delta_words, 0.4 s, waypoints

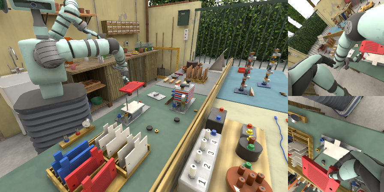R -119 330 899, 43 -4 -90, 2 100 -4, 6, tips 13 31 106, 15 49 107, 2 48 108. L -320 85 926, -2 100 1, -86 -1 -52, 81, tips 13 10 103, 18 -89 104, 3 -90 105. Base. Camera 537, -1 44 90, 100 3 0

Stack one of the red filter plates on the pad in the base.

R left 4 down 84 near 1 tipnear 2 tipleft 7 close 6t502529487i501483495m501488495 L right 0 B500500500
